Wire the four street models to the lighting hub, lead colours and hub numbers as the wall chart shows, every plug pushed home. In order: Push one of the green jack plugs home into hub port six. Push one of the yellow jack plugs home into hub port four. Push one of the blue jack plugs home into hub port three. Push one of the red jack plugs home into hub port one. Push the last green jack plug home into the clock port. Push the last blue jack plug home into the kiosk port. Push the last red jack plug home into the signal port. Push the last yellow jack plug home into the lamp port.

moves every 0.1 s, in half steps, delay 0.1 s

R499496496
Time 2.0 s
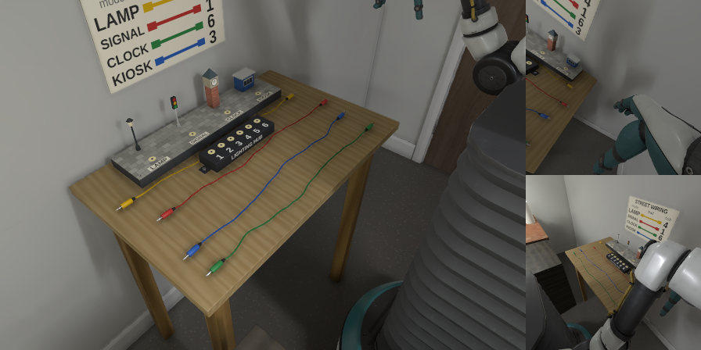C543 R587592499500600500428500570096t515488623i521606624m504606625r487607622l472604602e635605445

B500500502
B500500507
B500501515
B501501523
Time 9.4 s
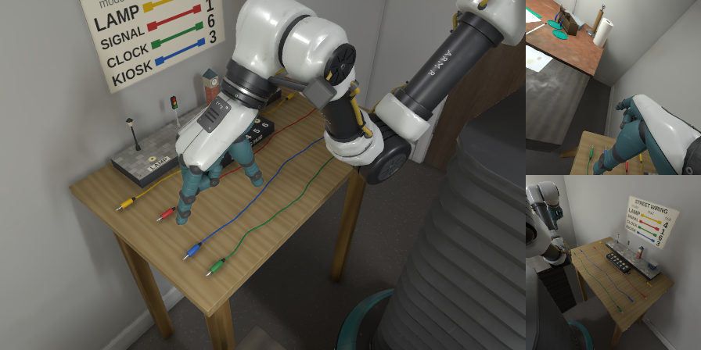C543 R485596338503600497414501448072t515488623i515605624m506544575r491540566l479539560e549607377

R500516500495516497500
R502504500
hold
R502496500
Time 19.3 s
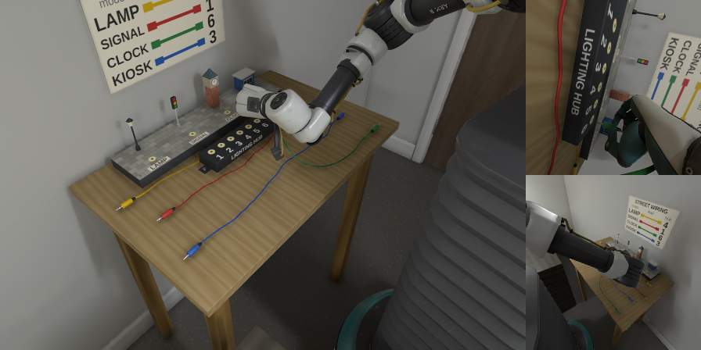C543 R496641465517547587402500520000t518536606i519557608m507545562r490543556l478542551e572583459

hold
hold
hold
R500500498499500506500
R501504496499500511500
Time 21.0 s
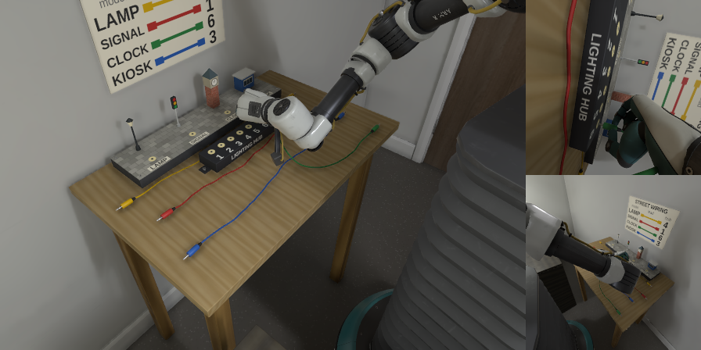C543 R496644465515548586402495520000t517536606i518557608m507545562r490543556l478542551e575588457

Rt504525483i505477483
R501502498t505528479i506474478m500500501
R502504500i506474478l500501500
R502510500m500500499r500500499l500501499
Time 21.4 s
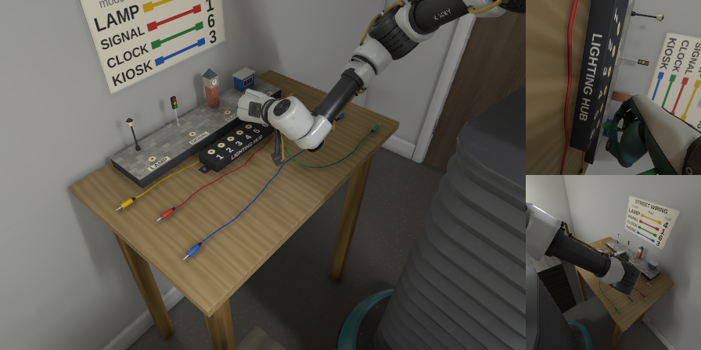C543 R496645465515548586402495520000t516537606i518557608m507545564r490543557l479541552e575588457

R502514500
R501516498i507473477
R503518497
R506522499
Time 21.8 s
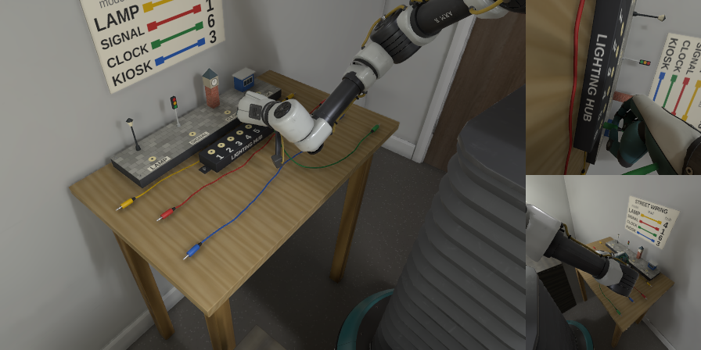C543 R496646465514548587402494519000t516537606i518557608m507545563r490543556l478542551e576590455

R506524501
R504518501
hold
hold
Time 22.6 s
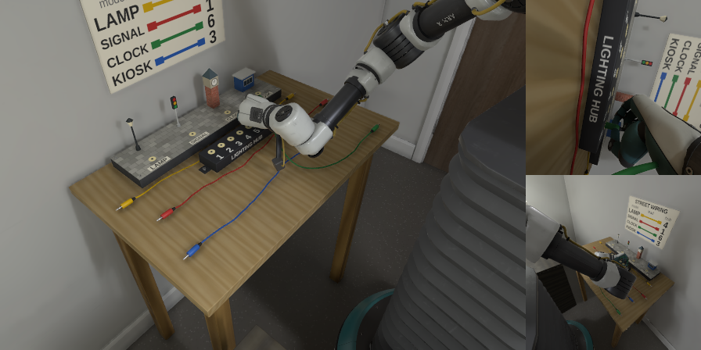C543 R497648465514548586402494519000t514538605i518558609m507545563r490543556l478542551e577592454

R501490498
R501490498
Rt507525481i507473479m500500499
Rt505522485i505476483r500501499
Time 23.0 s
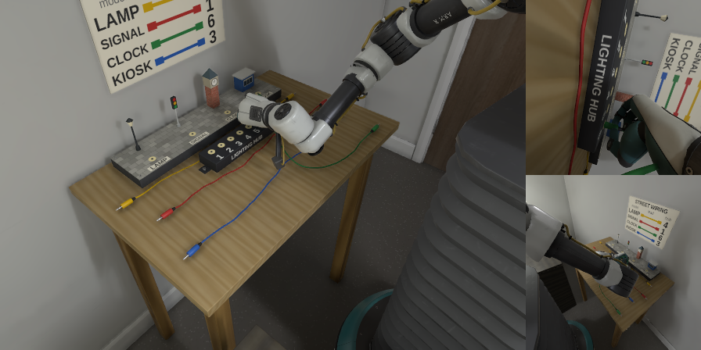C543 R497647465515548586402495520000t516538606i518558608m507545563r490543556l478542551e577591455

Rt505524483i506475481
Rt506526480i507473478
Rt505524486i505475484m500500501r500500501
R501496498t504507506i501491504m500499505r500498504l500499501
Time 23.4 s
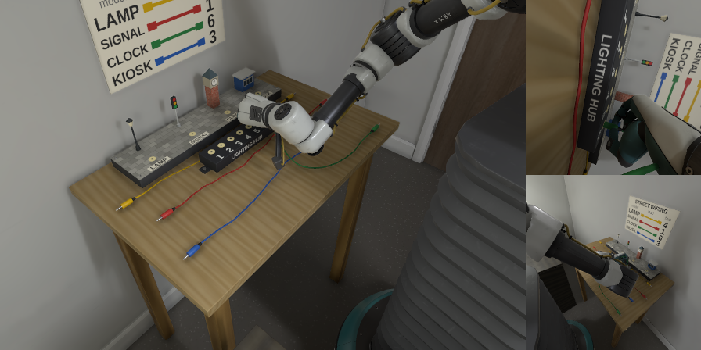C543 R497647465515548586402495520000t516538606i518558609m507545562r490544555l478542551e577591455

Rt501480517i497521516m500499506r500497507l501498505
Rt498468516i497530514m500498508r500498506l501497508
R500494498t497464509i497533507m500499507
R491474480t498480502i499517501m500500506r500500502
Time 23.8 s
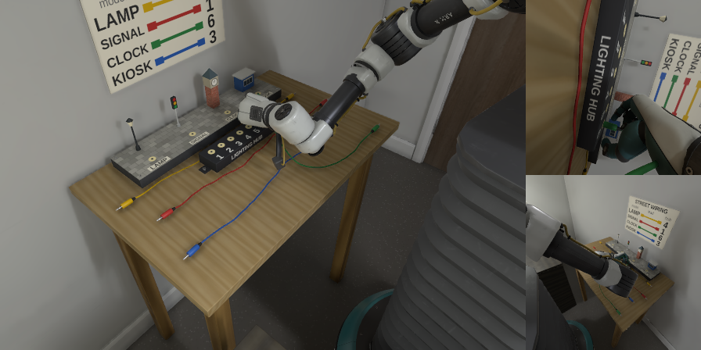C543 R497647465515548586402495520040t515509624i515585625m507543571r490541563l479539558e577591455

R479454458492500502500t500493500r500500502
R467446440479502507500r500500502l500500501
R452448431466504511500t500501500i500499500r500500502
R446460433462506512500
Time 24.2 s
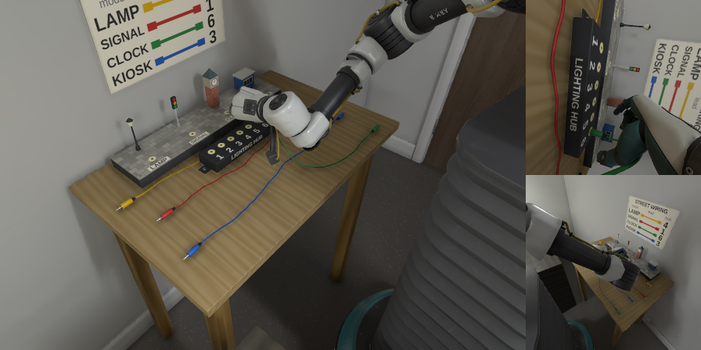C543 R491638455513559580403493521050t515502624i515591625m507543575r490541565l479539559e570586457

R445470437460506512500
R446480441460504512500
R447486443460504512500
R447490445460504514500
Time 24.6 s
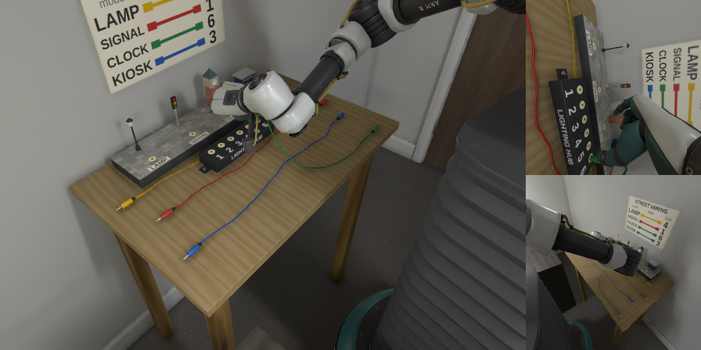C543 R480635443510579560404492527049t515503624i515591625m507543575r490541566l479539560e560580456

R448492447460506514500
R448496449462504513500
R448498449460504512500
R450500448460504512500
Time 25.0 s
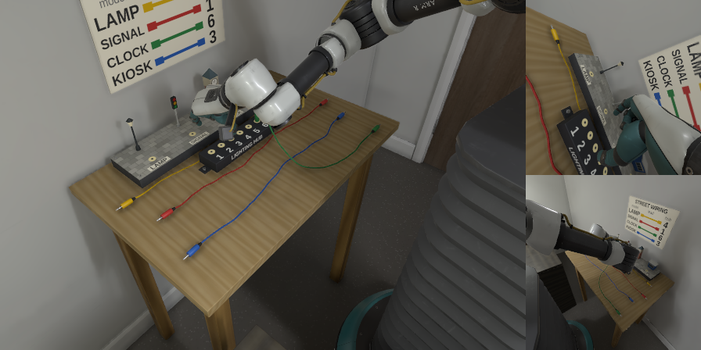C543 R469635432504593536406492532049t515503624i515591625m507543575r490541566l479539560e556581453

R451500450460504514500
R453502450462506513500
R450504448460506514500
R450506446460504514500
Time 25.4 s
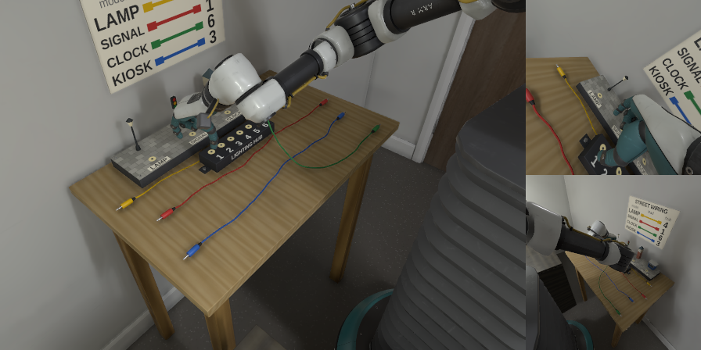C543 R459636421497599510408493538049t515503624i515591625m507543575r490541566l479539560e554586448

R450506446460504514500
R449508445460504514500
R447510443460506514500
R446514439460506514500
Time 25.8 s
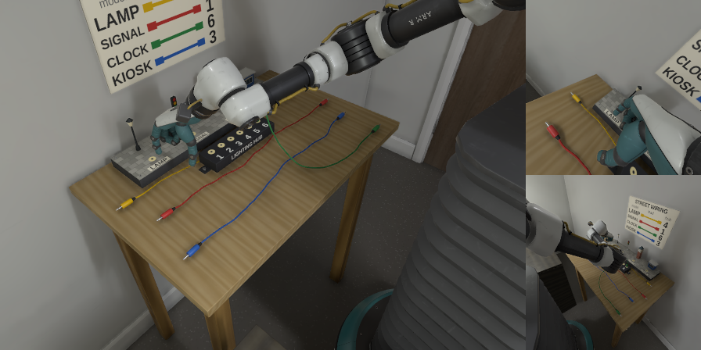C543 R448639409488598483409496542049t515503624i515591625m507543575r490541566l479539560e551592439

R443514436462504513500
R442518434464504513500
R446520441472504511500
R457524453483502506500
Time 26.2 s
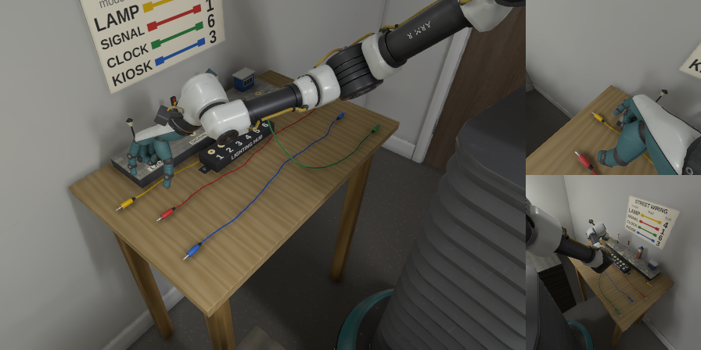C543 R436642396480590460411500545049t515503624i515591625m507543575r490541566l479539560e547599425

R473518467
R490506484
R499498496
hold
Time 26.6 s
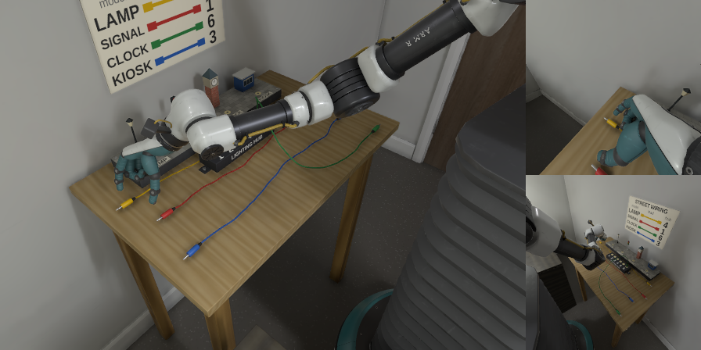C543 R432645392479588458411500545049t515503624i515591625m507543575r490541566l479539560e544601418

hold
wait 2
R504496499
R504496501
hold
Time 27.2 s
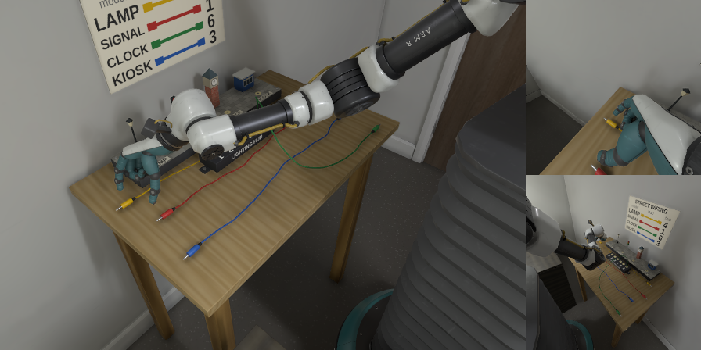C543 R432645392479588458411500546049t515503624i515591625m507543575r490541566l479539560e544601418

hold
hold
R495494497500510498500
R489496497497522497500
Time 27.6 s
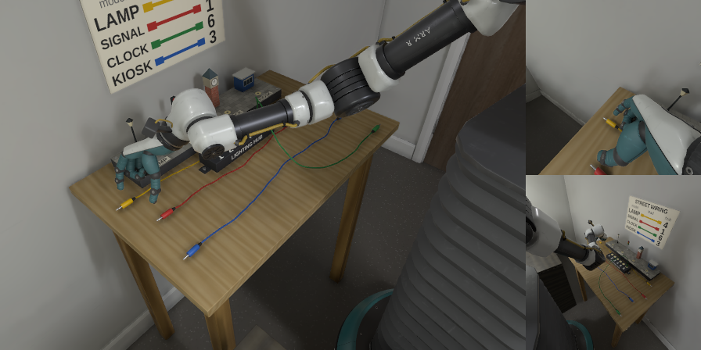C543 R432645392479588458411500546049t515503624i515591625m507543575r490541566l479539560e544601418

R491504496497530497500
R496516499497530495500
R500528500499526494500
R502534500499520496500
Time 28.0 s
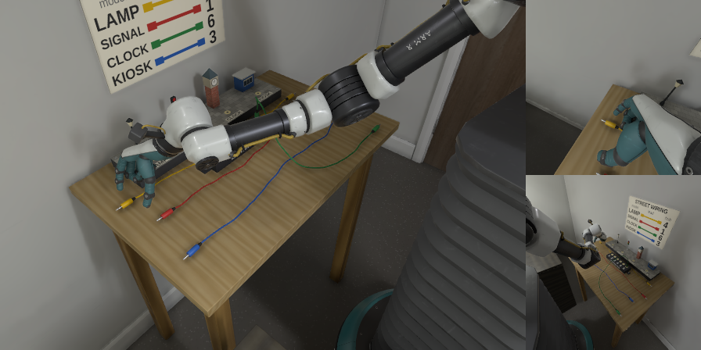C543 R430647392474588461421504562049t515503624i515591625m507543575r490541566l479539560e543601412

R504536499500512500500
R503530497
R512518491
R524504480500500500500
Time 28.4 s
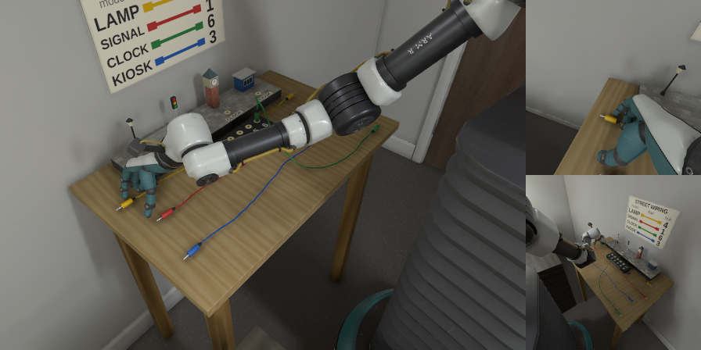C543 R430655391472588462426505567049t515503624i515591625m507543575r490541566l479539560e543603406

R533498473
R533496473
R531496476
R527496477
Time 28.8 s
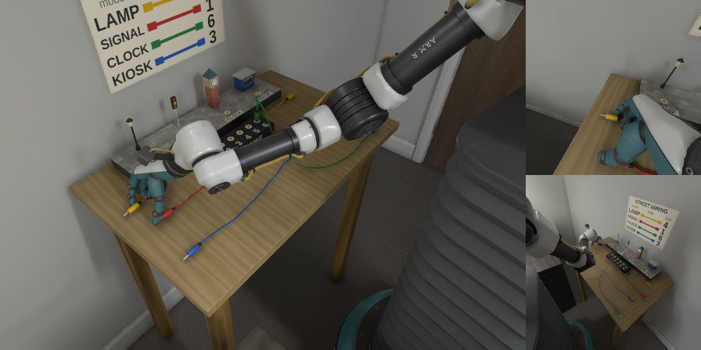C543 R436655386472588462426505567049t515503624i515591625m507543575r490541566l479539560e547606406

R517496486
hold
hold
hold
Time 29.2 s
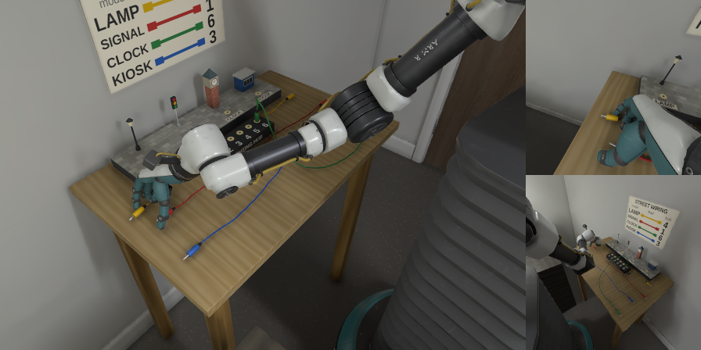C543 R438655384472588462426505567049t515503624i515591625m507543575r490541566l479539560e549607406

R501490504500496500500t501505496i500492490
R499484506500494502500t501511489i501488482
R499484511500490502500t500511483i501490484
R497488513500490502500t500509486i501491492
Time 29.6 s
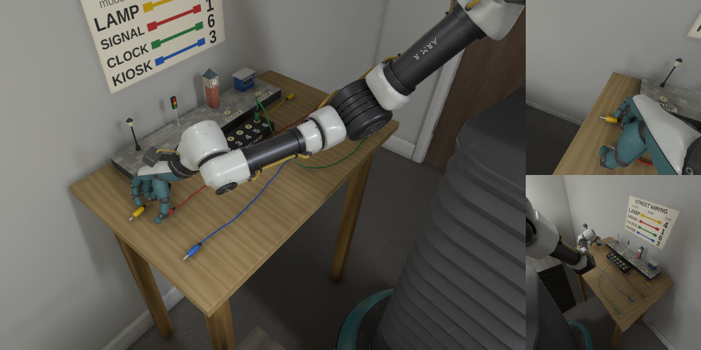C543 R437653385472588462424504565034t516512617i516579612m507543575r490541566l479539560e549607408

R498490515502488501500t500509492i501490498
R496490517502488501500t501510498i502488500
R496490517500488502500t501511500i501490500
R496492517501488504500t501508500i501495500
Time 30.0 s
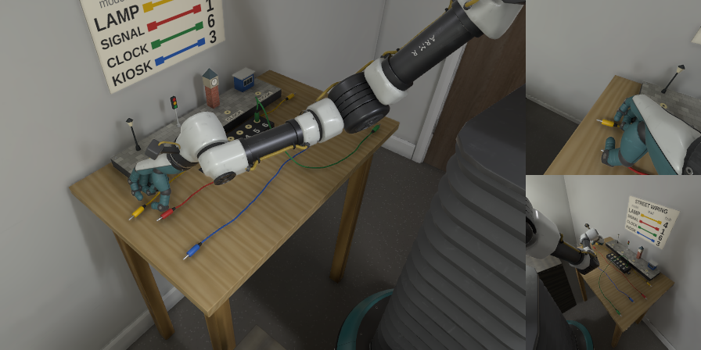C543 R436652388475588461419503559017t517523607i517567608m507543575r490541566l479539560e548605412

R496494517501488504500i500497500
R496496516502488501500t500500499
R496494516502488501500t500501497i501491496m500500498r500500499l500500499
R496494516500490502500t500499500i500499500m499500500r500500501l501500500
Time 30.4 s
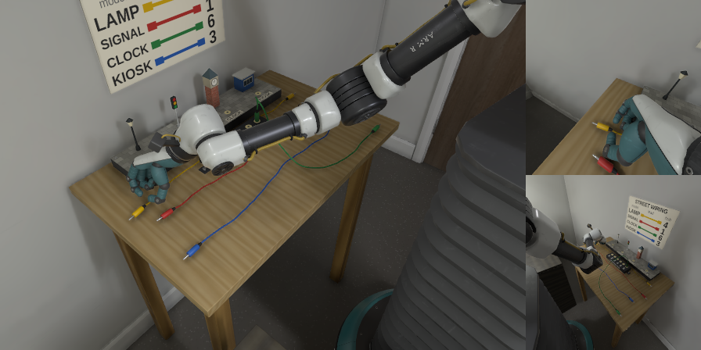C543 R435652392477588459414501551008t517529606i518561607m507543574r490541565l479539559e547603416

R496496517500490502500t501506498i501494497m500500499r500499500l500500499
R496496517500492502500t502516494i502489494m500500497r500500498l500501498
R499498511t500501501i499503501m500500501r500500501l500500501
Rr500500501l500500501
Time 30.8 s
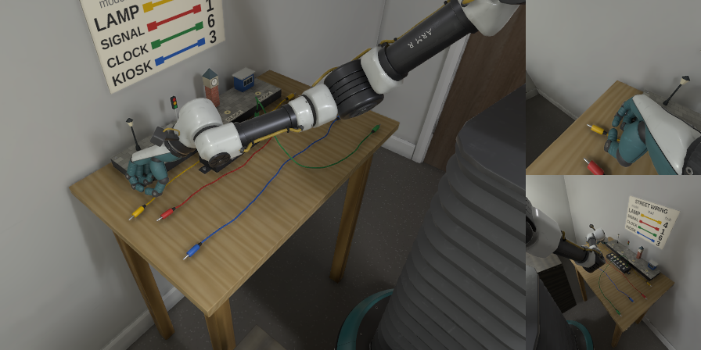C543 R434652395478588458411500547000t518539603i520553603m506543572r490540565l478539558e546602419

Rm500500502
hold
hold
R496504484500504500500
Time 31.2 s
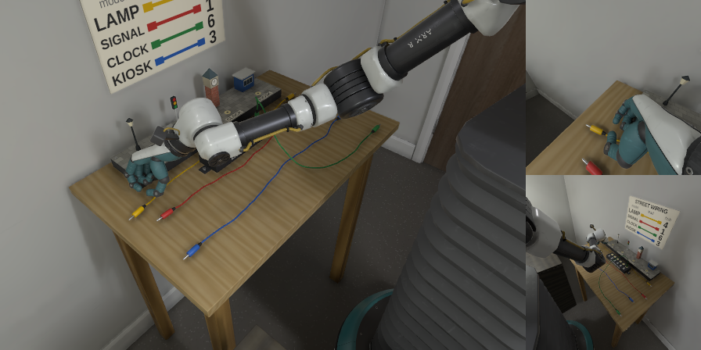C543 R434652395478588458412500547006t517532606i518562608m506543574r490540566l478539559e546602419

R491514471500510500500
R491526465500512500500
R493532473502510500500
R498530484
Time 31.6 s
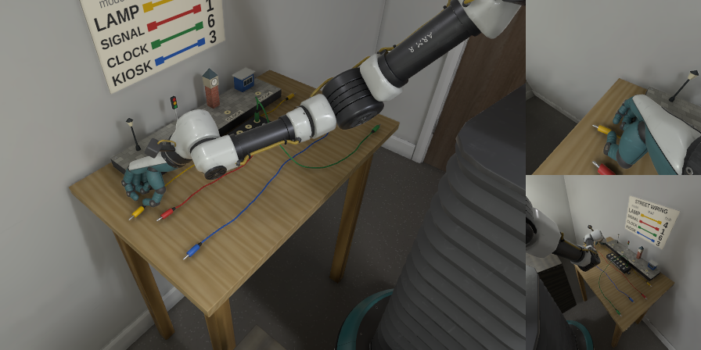C543 R432656391476588460414501552006t517532606i518562608m506543574r490540566l478539559e545603412

R501522494500502502500
hold
R504502499
hold
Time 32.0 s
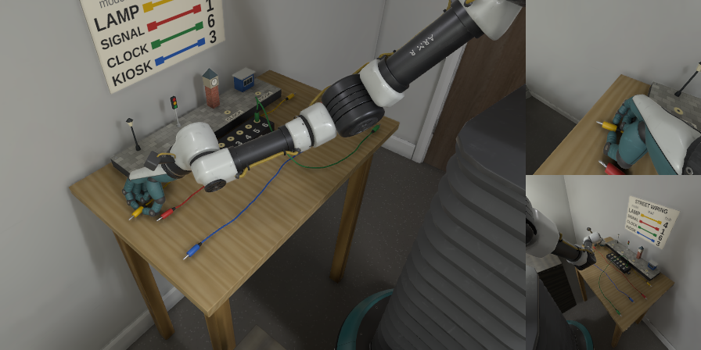C543 R431660389475588460415500553006t518532606i518562608m506543574r490540566l478539559e544604407

hold
R502498500t500505500i501495500
hold
hold
Rt500499499i500499499
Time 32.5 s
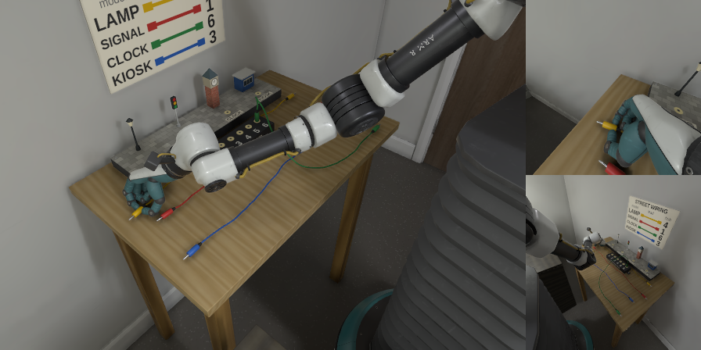C543 R431660389475588460415500553001t518535606i519559608m506543574r490540566l478539559e544604406

Rt500503497i501495497m500500498r500500498l501500499
Rt500507496i501492495m500500497r500500497l501500497
Rt500504498i500496498m500500497r500500497
Rt500503499i500497499m500500497r500500497l501500497
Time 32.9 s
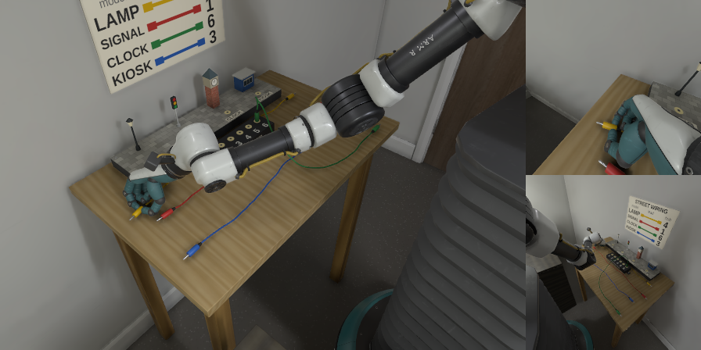C543 R431660389475588460415500553000t518535605i519557607m506543572r490540564l479539558e544604406

Rm500500497r500500497l501501497
Rm500500497r500500497
Rm500500497r500500497l500500498
R502494500m500500497r500501497l500500498
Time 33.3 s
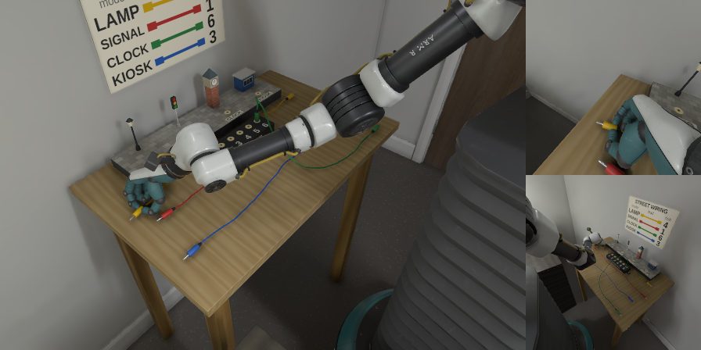C543 R431660389475588460415500553000t518535605i519557607m507543568r490540560l479540554e544604406

R505476503504500499500
R510454506510498498500i501496499m500500497r500501498l500501498
R522434515521494495500
R535430524531490492500
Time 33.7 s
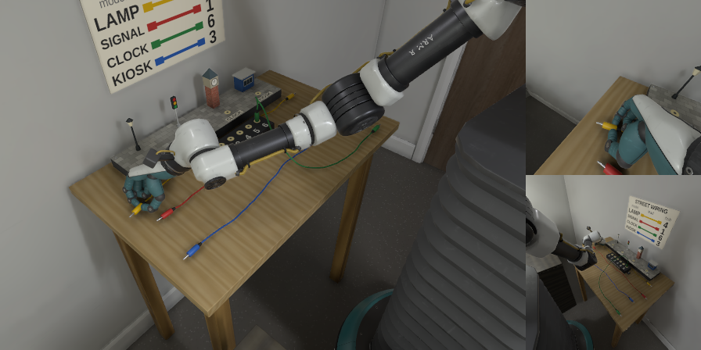C543 R432655390476590464415498552000t518535605i519557607m507543565r491541557l479540552e545604411

R543438533537488491500t501505498i501494497m500501499r499501499l500501499
R548450536538488488500t501507498
R548460538538488488500t501508497i501493496m500502499r499501499
R546466538539488490500t501509496i501492495r500502499
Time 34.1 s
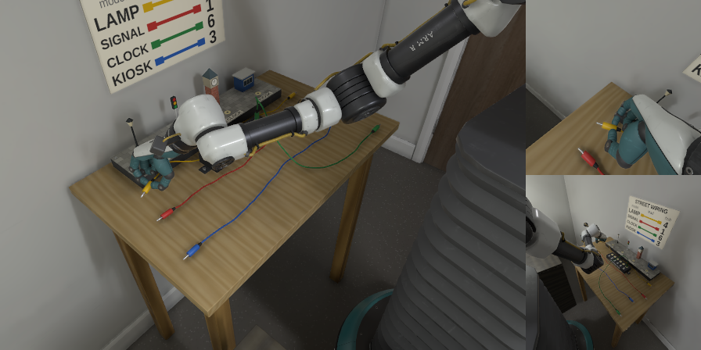C543 R441645398484598486411492545000t518535606i519557608m507544563r490542556l478541551e549603420

R546474538539486490500t501510495i502491495
R546476538538486488500
R546480538538488488500t501508496i502492496
R545482538537488491500t500505497i499495497
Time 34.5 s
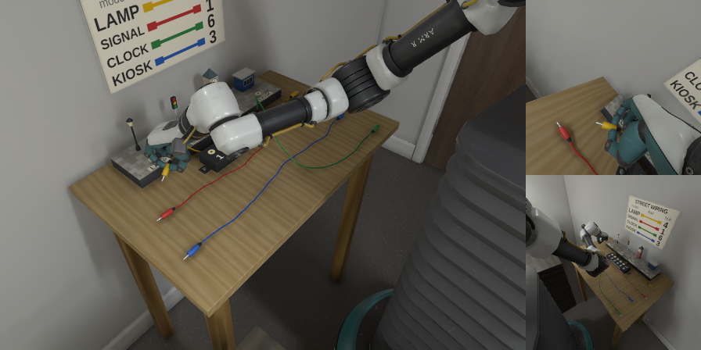C543 R450640407491599511407488533001t518536606i520557608m507545563r490543556l478541551e552602426

R545484540539488490500t501504498i499496498
R543484541539488490500
R543486539538488488500
R543486541538488488500
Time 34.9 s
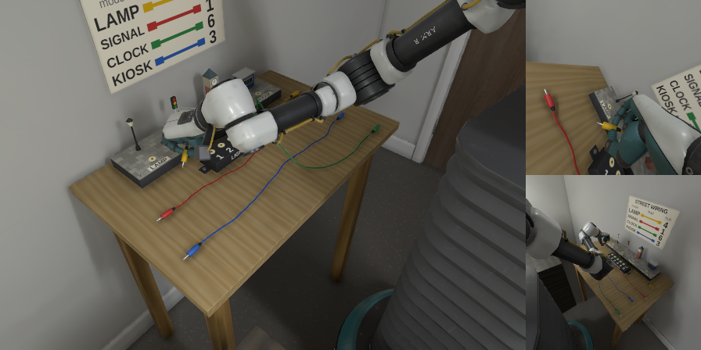C543 R458637414495594533404487524001t518535606i519557608m507545563r490543556l478541551e555602431

R543488541539488490500
R544488543537488491500
R544490545539488490500
R543490547539488490500t500505498
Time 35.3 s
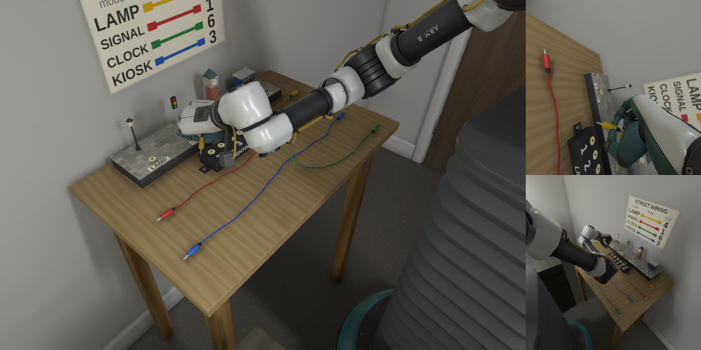C543 R466635424497583556401489512001t518535606i519557608m507545563r490543556l478541551e560601437

R543494551539490490500t500504498
R544494553539490490500
R545498557539488490500
R548504560536488489500
